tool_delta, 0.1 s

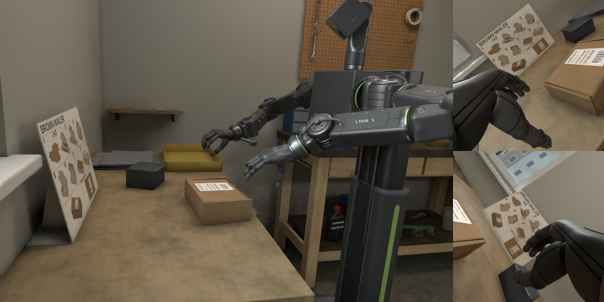R -48 269 1224, -60 76 -24, -54 -61 -58, 31, tips 13 18 104, 18 61 105, 3 61 105, -10 61 102, -23 63 92. L 113 257 847, -22 96 17, 97 24 -9, 73, tips 12 3 105, 18 -82 105, 4 -83 105, -10 -83 102, -23 -83 88. Base. Camera 1221, 1 21 98, 100 -5 0

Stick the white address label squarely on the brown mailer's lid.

R500500501500500500501t500500500l500499500 L499500500500500500499i500500500m500500500r500500500l500500501 B500500500
